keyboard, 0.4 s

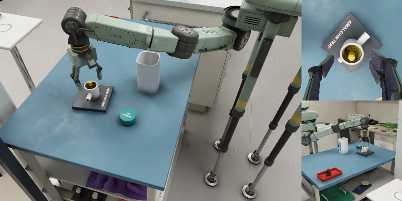R -238 648 718, 0 100 0, -82 0 -57, 76. Base. Camera 748, 0 73 69, 100 0 0

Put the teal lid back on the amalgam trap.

> r2 z9
